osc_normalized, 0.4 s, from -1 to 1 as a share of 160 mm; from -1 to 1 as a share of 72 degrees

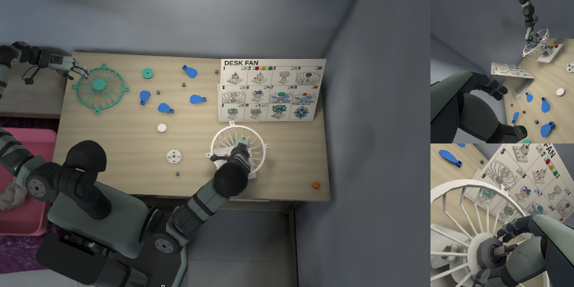R 484 -297 141, 3 1 -100, 100 6 3, 57, tips 13 5 105, 20 74 105, 6 75 105, -9 33 54. L 462 333 313, 14 -37 -92, -33 86 -39, 52, tips 12 -7 104, 20 -72 105, 5 -72 105, -8 -34 55. Base. Camera -70 -347 1580, 36 9 -93, 37 -93 5

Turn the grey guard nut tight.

[0.006, 0.000, 0.002, 0.010, 0.000, 0.624, -0.41, 0.000, 0.000, 0.000, 0.000, 0.000, 0.000, 0.000, 0.000, 0.000, 0.000, 0.000, 0.007, 0.000, -0.004, 0.001, 0.000, 0.000, 0.000, -0.30, 0.000, 0.000, 0.000, 0.000, 0.000, 0.000, 0.000, 0.000, 0.000, 0.000, 0.000, 0.000, 0.000, 0.000, 0.000]
